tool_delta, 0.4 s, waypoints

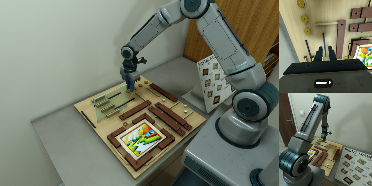R -27 609 783, 0 100 0, 67 -1 -74, 20. Base. Camera 731, 3 63 77, 100 -4 0

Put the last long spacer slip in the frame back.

R446421536500500499500
